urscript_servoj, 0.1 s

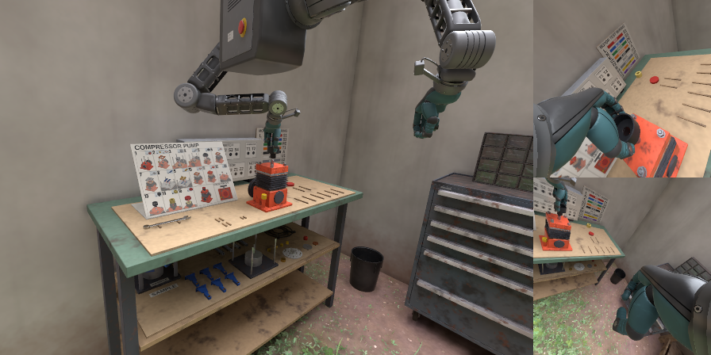R joints 116 -3 133 133 101 80 5, 295 -379 382, 0 1 -100, 65 76 0, 7, tips 17 31 106, 18 62 107, 7 44 74, -10 40 66. L joints -43 12 -34 139 -51 -103 101, 182 205 272, 3 -2 -100, -25 -97 1, 49, tips 15 -15 124, 23 -79 125, 6 -78 125, -10 -42 56. Torso joints 699. Base. Camera -383 -803 425, 46 86 -24, 89 -46 6
servoj([2.0308, -0.0487, 2.3181, 2.3206, 1.7663, 1.3888, 0.0959]) # right
rq_move(237) # right
set_thumb([0.017, 0.031, 0.106]) # right
set_index([0.018, 0.062, 0.107]) # right
set_middle([0.007, 0.044, 0.074]) # right
set_ring([-0.010, 0.040, 0.066]) # right
servoj([-0.7571, 0.2172, -0.5864, 2.4220, -0.8874, -1.8018, 1.7671]) # left
rq_move(125) # left
set_thumb([0.015, -0.015, 0.124]) # left
set_index([0.023, -0.079, 0.125]) # left
set_middle([0.006, -0.078, 0.125]) # left
set_ring([-0.010, -0.042, 0.056]) # left
set_torso([0.699])
set_base([0.000, 0.000, 0.0000])

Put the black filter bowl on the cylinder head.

rq_move(239) # right
set_middle([0.007, 0.044, 0.073]) # right
servoj([-0.7572, 0.2167, -0.5829, 2.4108, -0.8834, -1.7927, 1.7742]) # left
rq_move(164) # left
set_thumb([0.016, -0.036, 0.121]) # left
set_index([0.022, -0.068, 0.124]) # left
set_middle([0.006, -0.068, 0.123]) # left
set_base([0.000, 0.000, -0.0002])
